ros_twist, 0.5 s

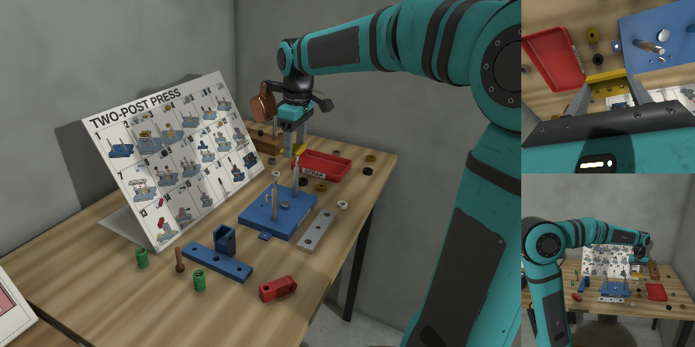R 361 -450 116, 0 -1 -100, 28 96 -1, 63. Camera 245 383 530, 20 -84 -51, -97 -24 1

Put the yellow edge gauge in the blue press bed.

twist: {linear: {x: 0.049, y: 0.180, z: -0.079}, angular: {x: 0.01, y: 0.00, z: 0.00}}
gripper: {position: 0.053}
